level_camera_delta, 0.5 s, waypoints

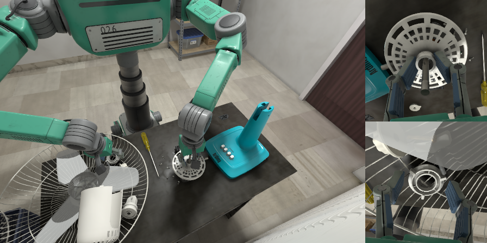R -239 619 345, 10 97 24, -98 13 -11, 63. L 59 564 306, 1 100 -4, -95 0 -30, 26. Base. Camera 649, 5 75 66, 100 -6 0

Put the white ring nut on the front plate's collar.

R499503500 L500497500500500500475 B500500500
